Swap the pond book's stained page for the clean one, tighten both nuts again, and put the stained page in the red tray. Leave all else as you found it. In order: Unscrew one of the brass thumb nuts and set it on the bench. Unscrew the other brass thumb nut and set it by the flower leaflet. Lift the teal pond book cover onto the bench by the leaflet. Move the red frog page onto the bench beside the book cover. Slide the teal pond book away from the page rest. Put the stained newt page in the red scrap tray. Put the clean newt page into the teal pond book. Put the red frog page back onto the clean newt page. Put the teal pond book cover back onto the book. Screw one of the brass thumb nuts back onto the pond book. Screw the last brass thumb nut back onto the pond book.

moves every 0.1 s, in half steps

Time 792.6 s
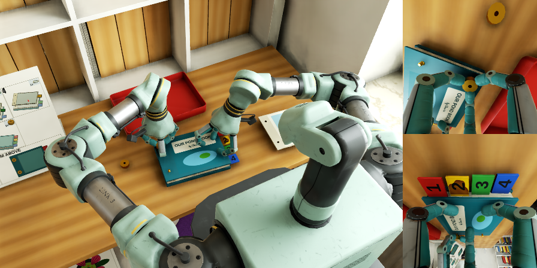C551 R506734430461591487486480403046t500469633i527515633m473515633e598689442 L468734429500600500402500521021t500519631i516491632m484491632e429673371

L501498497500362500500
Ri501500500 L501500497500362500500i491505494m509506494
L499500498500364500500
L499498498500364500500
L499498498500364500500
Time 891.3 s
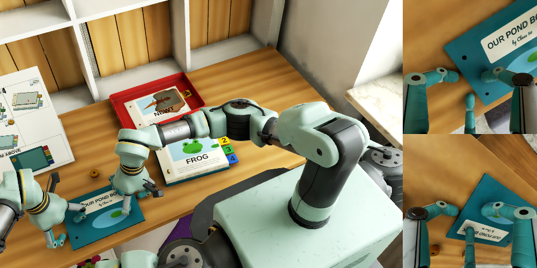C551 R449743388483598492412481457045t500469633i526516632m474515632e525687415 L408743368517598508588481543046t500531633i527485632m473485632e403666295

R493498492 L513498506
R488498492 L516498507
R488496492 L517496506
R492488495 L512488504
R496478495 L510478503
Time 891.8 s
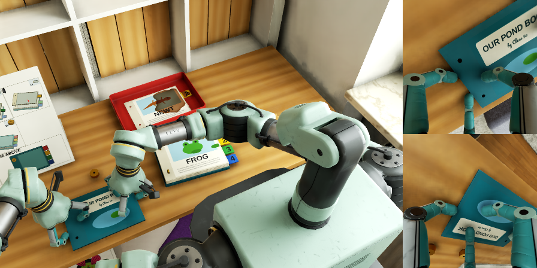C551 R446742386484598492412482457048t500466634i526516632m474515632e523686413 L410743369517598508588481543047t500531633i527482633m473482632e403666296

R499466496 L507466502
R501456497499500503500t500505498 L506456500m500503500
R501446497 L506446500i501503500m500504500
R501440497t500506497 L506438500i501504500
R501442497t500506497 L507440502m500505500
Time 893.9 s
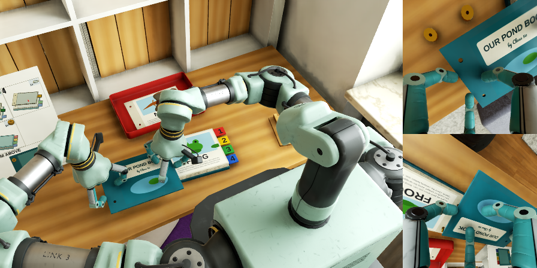C551 R476724403483598492410481462046t500467634i526516632m474515632e547677435 L439725387517598507590481539047t500531633i527484632m473484632e403660316

R610494556501506502500t500511496 L619494569502508499500
R608494557500506500500t500512496 L619496569502508499500
R608496557500506500500 L619496569i501506500
R608498557500506500500 L619498569499508498500
R607500555501506502500 L617500570
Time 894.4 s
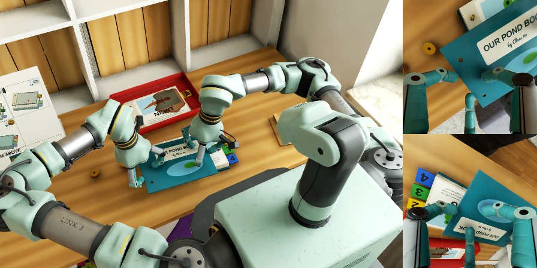C551 R500724416483598494408481466046t500468635i526516632m474515632e573678444 L462725402517598506592482535046t500531633i527484632m473484632e409660340

R600508553 L612510566502506499500
R589518547 L602520559502504499500
R568524536500502500500t500512495 L581526543502504499500
R544524524 L559524531m499508499
R521514511 L534514517
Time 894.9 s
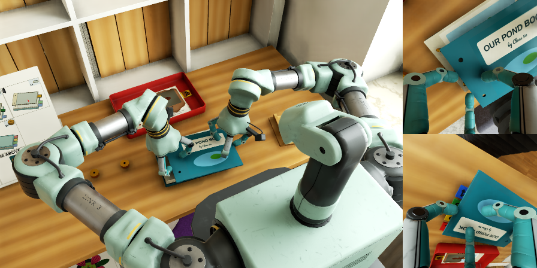C551 R518729425483598494407482469046t500468635i526516632m474515632e594680445 L479729412517598505593482533046t500531633i527484632m473484632e419663359

L520506507
R497498497
hold
hold
R483496500 L498498505
R472496506 L487498510
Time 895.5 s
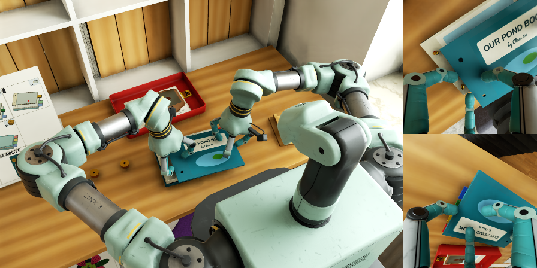C551 R518730426483598494407482469046t500468635i526516632m474515632e596681445 L479730413517598506593482532046t500531633i527484632m473484632e420664360

R461498511 L476498516
R458498512 L474498516m500509500
R456498513 L472498517
R458498512 L474500516i502506500m500509499
R465500509t500511494 L480502514502500499500
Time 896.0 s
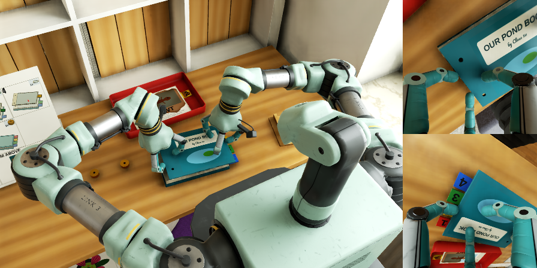C551 R511730430483598494407482469046t500468635i526516632m474515632e590680445 L472731416518598506593482532046t500531633i527485633m473484633e418664358

R472504505 L488506509
R481504501 L498506505
Lm499508498
R492500497 L510502503i501506499
R494502496 L511502502
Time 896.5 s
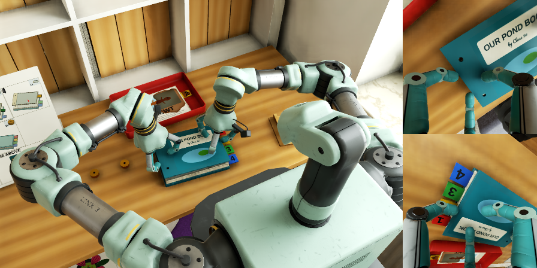C551 R508732431483598494407482469046t500468635i526516632m474515632e587681445 L469732417518598506593481533046t500531633i527485633m474485633e418665358

R495504498 L512504504
R496504500 L513504506
R496502500
R495502498499498503500 L511504502m499508499
R491500493 L507504497i502505500m499508499
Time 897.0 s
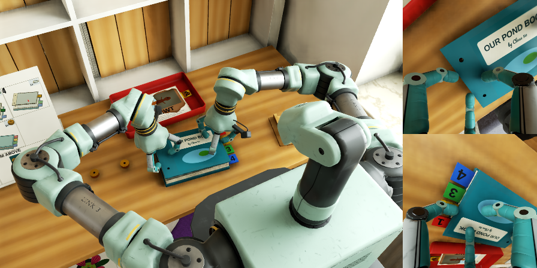C551 R508733431483598494407482469046t500469634i526516632m474515632e588682445 L469733418517598506593482533046t500531633i527485632m473485632e418665358

R489500487 L506506493
R489500487 L506506493
R492500490
R495500498 L512500504
R497498503 L514500508
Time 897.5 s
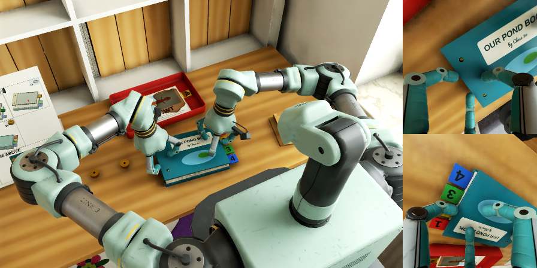C551 R508734430483598493407482468046t500468634i526516632m474515632e587683444 L469734417517598506593482533046t500531633i527485632m473485632e418666357

R497498503 L514502509
R496498500 L513500506
R493498492 L510500498
R490500487 L506500493
L506502493m500508500
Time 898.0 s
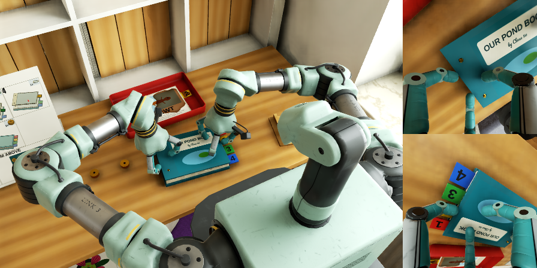C551 R508735431483598493407482468046t500468634i526516632m474515632e588683444 L469735417517598506593482533046t500531633i527485633m472485632e418667358

hold
R492498495t500511496 L511500500
R493500498 L511500502i501504500m500507499
R493502498 L512502504
R495502498 L510502503
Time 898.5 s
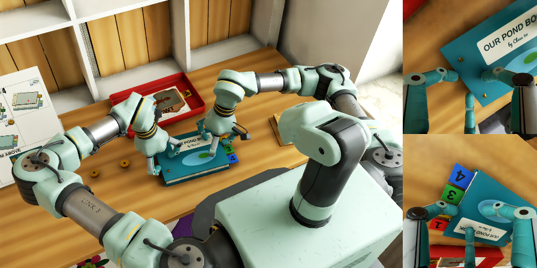C551 R508735431483598493407482468046t500469634i526516632m474515632e588683444 L469736417518598506593482533046t500531633i527484633m473484633e418667358

R499502498 L505502502i501505499
R504502499 L502500499m499508498
R508502499 L497498497
R511502500 L494498496
R511500502t500506498 L493498494i500503500
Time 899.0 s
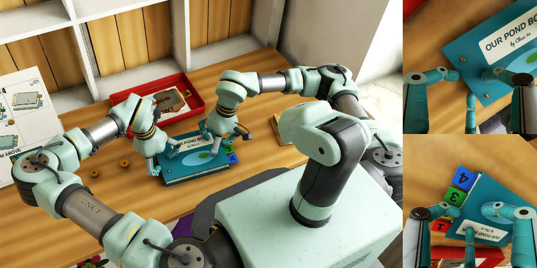C551 R510736431482598493407481468042t500475632i526516632m474515632e589684444 L468736417518598506593481532045t500531633i528488632m472488632e417667357

R513496501t500503499 L492494495m500504499
R511478500t500499500 L493478494i499497500m500503499
R506462500t500495501 L497460497i499496500m501498500
R502450499t500493501 L499450498m501494501
R502452499t500494501 L501452497
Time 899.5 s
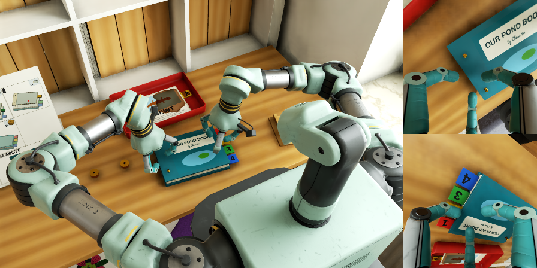C551 R511732432482598493407481468042t500474632i526516632m474515632e591681445 L467733417518598506593481532044t500531633i527486632m473490631e416664356

R501466497 L501468497i500499500m500496501
L501482497
Rt500499500 Lm500499500
Lm500499500
hold
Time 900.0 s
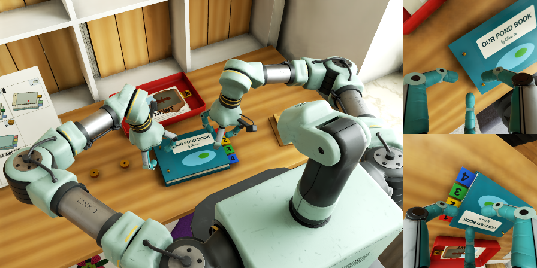C551 R511727432482598493407481468045t500469632i526516632m474515632e591679445 L467728416518598506593481532046t500531633i527485632m473485632e416662356

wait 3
R499498498
hold
L501498497
R501498497
hold
hold
R501498497503492503500 L493498498493462498500
R499498496505482507500 L485498495486422497500
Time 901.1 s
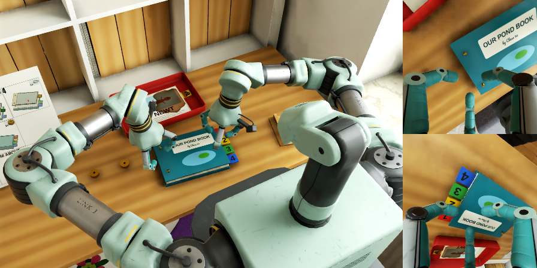C551 R511727432481598494408480466045t500469632i526516632m474515632e591679445 L466728416518598506589481542046t500531633i527485632m473485632e416662355

R497500497508470510500 L474498495480392497500
R494500496509460512500 L467498492480386497500
R492502495512446515500 L458498493480384497500
R492502495515438518500 L451498491480384499500
R491502493517430521500 L446498489481384501500
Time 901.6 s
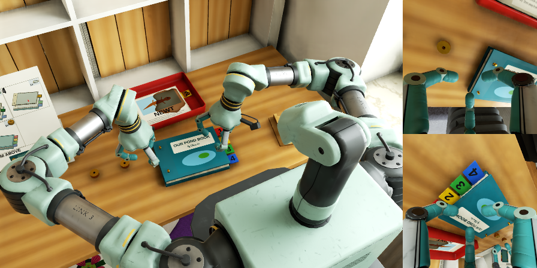C551 R509728431474596494429476434045t500469632i526516632m474515632e593679445 L458728415515599505524491597046t500531633i527485632m473485632e414665352

R489502494517430521500 L442500488482384503500
R490504495517430521500 L439500487484384502500
R490506495514436520500 L438498490484384502500
R492510497514444518500 L437498488486384503500
R494512496510454515500 L438498490486384503500
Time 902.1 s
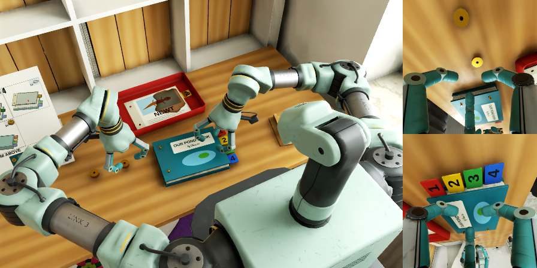C551 R506730430463592489472478406045t500469632i526516632m474515632e597681445 L444728413510599503441503581046t500531633i527485632m473485633e411667346

R497516497508468510500 L437498488489382504500
R499520496505480507500 L438498490489382504500
R499522498503490503500 L438498490490384506500
R500522500 L438500490491384505500
R502514499 L439500487493384505500
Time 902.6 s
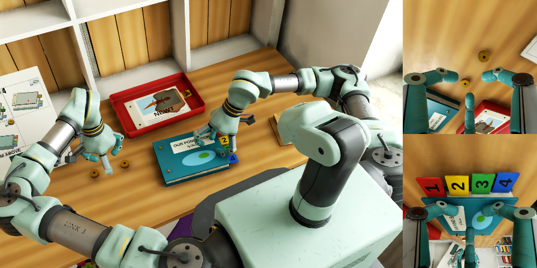C551 R505734430461591487486480403045t500470632i526516632m474515632e598684444 L430728411504600501400504505046t500531633i527485632m473485632e409669342

L442502488494382507500
Rt500499501 L449512490496384506500
Ri501499501 L461520494495384504500
Ri502499501 L477528496499384503500
L490528497499382503500
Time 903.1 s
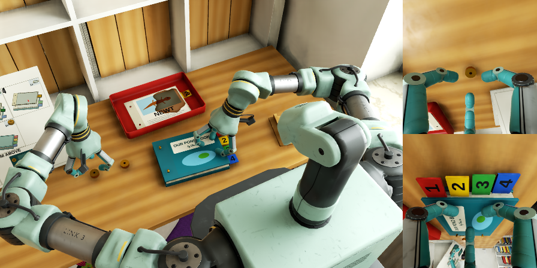C551 R505734430461591487486481403045t500470632i526516632m474515632e598684444 L420732409501600500433500426046t500531633i527485632m473485633e409674339

Ri502499502 L499524498501382502500
Rt500498502 L502518499500388500500
L502510499500422500500
Ri503499502 L502504499500460500500
hold
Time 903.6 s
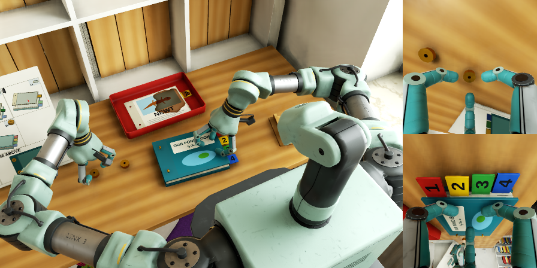C551 R505734430461591487486481403045t500469632i526516632m474515632e598684444 L420736409500600500488500401046t500531633i527485632m473485633e410681339

hold
hold
Ri504499502 L502500499500492500500t500496500i496502500m504502500
L501506502500484500500
L501518502500478500500i496502500m504502500
L501528502500478500500t500496499i497502499m503502499
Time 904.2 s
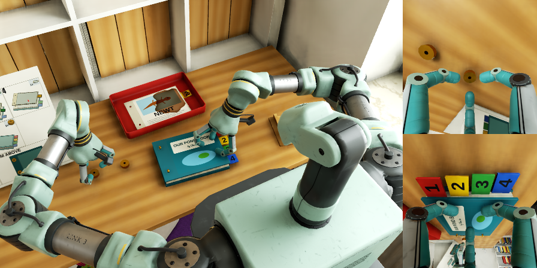C551 R505734430461591488485481403045t500469633i526515632m474515632e598684444 L420737409500600500496500400038t500528633i523486632m477486632e410682339

L503532501t500490496i489506494m511506494
Ri505499502 L503528501t500497498i496502498m504502498
L502518499t500494497i490506495m510506495
Ri505500502 Lt500505502i505497503m495497503
Lt500505503i506497504m493497504
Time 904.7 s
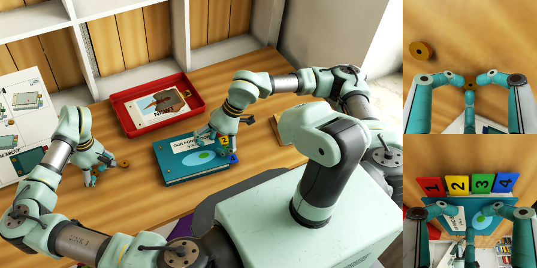C551 R505734430461591487485481403045t500469633i526515632m474515632e598684444 L420743409500600500502500400023t500521630i516491629m484490629e411685340

Li508496505m492496505
Li504498502m496498502
Rt500498501 L502498499t500499500i501499500m499499500
Ri506500502 Lt500492499i495503499m505503499
L502498499500498500500t500493500
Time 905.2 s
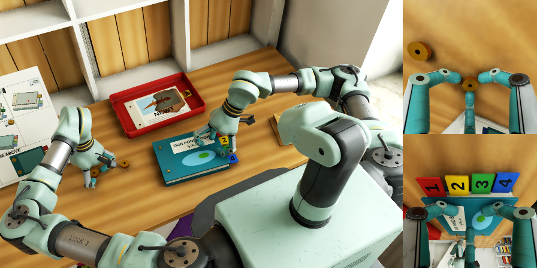C551 R505734430461591487485481403045t500469633i526515632m474515632e598684444 L420743409500600500502500400034t500524633i522487633m478487633e411686339

L502496499500496500500t500495500
L502496499500494500500t500502500i499500500m501500500
L502492499t500495496i491505494m509505494
L502478499501504502500t500489492i484509488m516509488
L502460499501512502500
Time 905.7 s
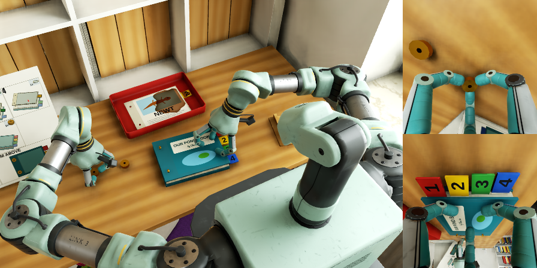C551 R505734430461591487485480403045t500469632i526515632m474515632e598684444 L420742409500600500504500400022t500519631i517491630m483491631e411685339

L502440499501516502500t500489493i484509488m517509488
Ri506501503 L509428501503516501500t500488492i483510487m518509487
L529422508510514503500i483510488
Rt500498502 L551426516517512506500t500488493m517509489
Ri507501503 L579442525526512511500t500489493i485509489
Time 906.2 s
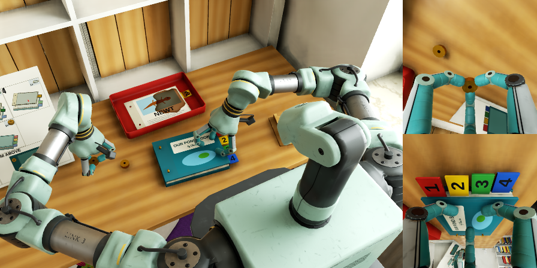C551 R505734430461591487485480403045t500469633i526515632m474515632e598684444 L424728411498600505493505400020t500518631i516491630m484491630e410678340

L594458532531512514500i485509490m516508490
L606472536532512516500
L608476540527512513500t500490494i487508491m515507490
L608482541516510509500
L606490540501512502500m514507491
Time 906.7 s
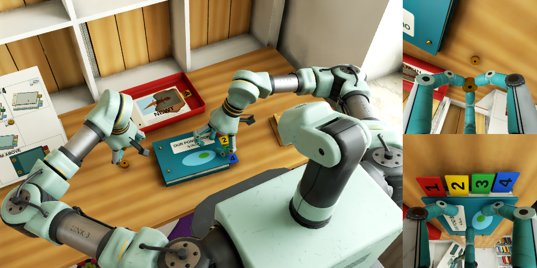C551 R505734430461591487485481403045t500469633i527515633m474516632e598684444 L443722418490596525483523404020t500518631i516491630m484491630e413679347

L599500539485512495500t500491494i488508492
L589508536470512490500
Ri507502502 L578514534465512488500
L567518530465512488500
L548520520473512491500
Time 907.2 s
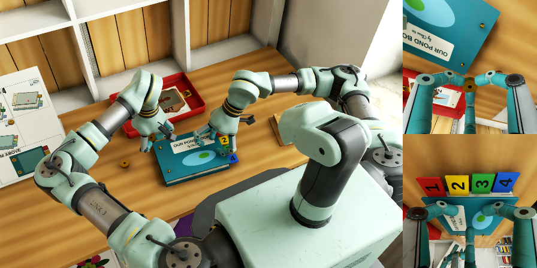C551 R505734430461591487485480403046t500469633i527516632m474515632e598684444 L464724427497600508475507403021t500518631i516491630m484491630e426677366

Rt500498502 L530522512483510494500
Ri506501503 Lt500490494i487508491m515507490
L504508500
L501500497500502500500
Rt500501500i498498500m504498499
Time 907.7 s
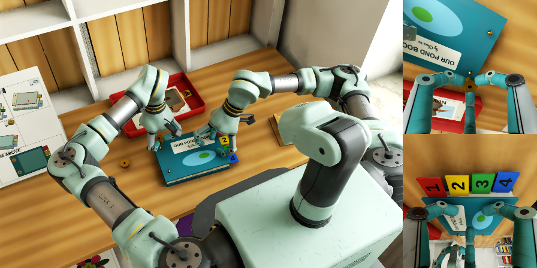C551 R506734430461591488485481403046t500469633i528516633m474515632e598684444 L468727428500600500471500404020t500518631i516491630m484491630e430678370

R501508497t500505498i492496497m508495497
Rt500507496i488494494m511494494 L500498500
Ri492495496m506496497 L500510500
Rt500501500i498499500m500499500 L499520498
Rt500493504i509505505m491505505 L500528496
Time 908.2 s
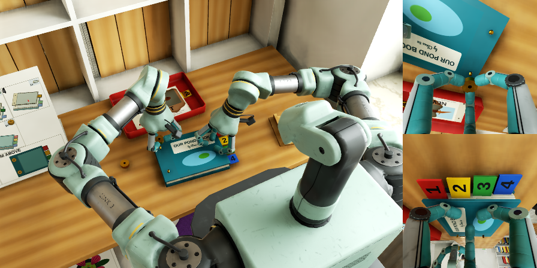C551 R506735430461591488485481403028t500475630i518511628m482510628e598684444 L468729429500600500470500405020t500518631i516491630m484491630e430679370

Rt500491504i509505504 L499524496
Rt500491504 L499518498
Rt500492503i506503502m497502501 L500512500
Rt500493503i505502502 L500508500
Rt500493503i505502502 L502508499
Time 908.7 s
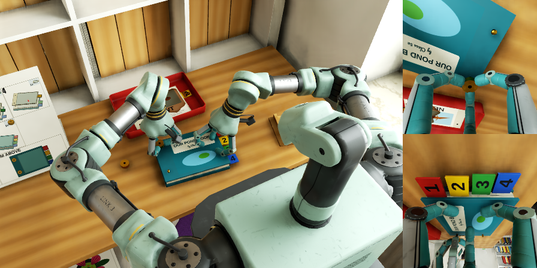C551 R505734430461591488486481403044t500469632i525515631m474515633e598684444 L468733428500600500470500405020t500518631i516491630m484491630e430682370

L499508498
Rt500494503i505502503 L499508498
L500506500
Rt500495503 L500500500500510500500
Rt500496503 L500500500500550500500
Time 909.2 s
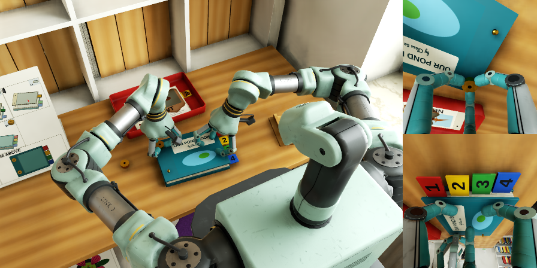C551 R505734430461591488486481403046t500468632i527516632m474515633e598684444 L468735428500600500470500405020t500518630i516491631m484491630e430683370

L500500500500594500500i486509490
L500500500500626500500
Rt500497503 L500500500500636500500
L500500500500638500500
L500500500500638500500
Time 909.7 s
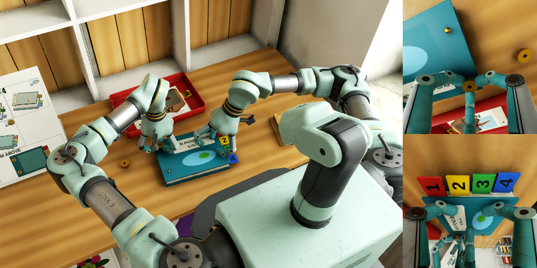C551 R505734430461591488485481403046t500468633i527516633m474515633e598684444 L468735428500600500408500460020t500518630i516491630m484491630e429676370

Rt500497502 L500500500500638500500
L501500497500638500500
Rt500498502 L501500497500638500500
Ri504500502 L501500497500638500500
L501500497500638500500
